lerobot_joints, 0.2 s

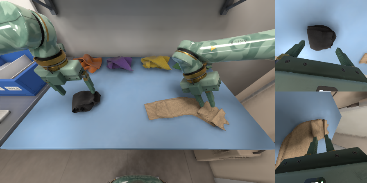R joints 131 36 -118 110 -124 145 -131, 436 -270 861, -42 -53 -74, -46 -57 68, 25. L joints 123 56 -90 121 142 -117 109, 476 237 890, 0 -1 -100, 8 -100 1, 105. Torso joints 141. Base. Head 0 50. Camera 241 1 1166, 64 0 -77, 0 -100 0
{"right_j1.pos": 131.4, "right_j2.pos": 35.6, "right_j3.pos": -118.2, "right_j4.pos": 109.9, "right_j5.pos": -124.1, "right_j6.pos": 145.2, "right_j7.pos": -131.4, "right_grip.pos": 22, "left_j1.pos": 122.8, "left_j2.pos": 56.5, "left_j3.pos": -89.8, "left_j4.pos": 121.0, "left_j5.pos": 141.9, "left_j6.pos": -117.4, "left_j7.pos": 109.0, "left_grip.pos": 96, "t1.pos": 141.4, "forward.pos": 0.0, "left.pos": 0.0, "turn_left.pos": 0.0, "pan.pos": 0.0, "tilt.pos": 50.0}

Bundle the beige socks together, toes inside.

{"right_j1.pos": 131.2, "right_j2.pos": 42.2, "right_j3.pos": -113.1, "right_j4.pos": 115.0, "right_j5.pos": -124.1, "right_j6.pos": 141.7, "right_j7.pos": -127.8, "right_grip.pos": 26, "left_j1.pos": 122.7, "left_j2.pos": 56.5, "left_j3.pos": -89.8, "left_j4.pos": 121.0, "left_j5.pos": 141.9, "left_j6.pos": -117.3, "left_j7.pos": 108.9, "left_grip.pos": 96, "t1.pos": 141.4, "forward.pos": 0.1, "left.pos": 0.1, "turn_left.pos": 0.0, "pan.pos": 0.0, "tilt.pos": 50.0}
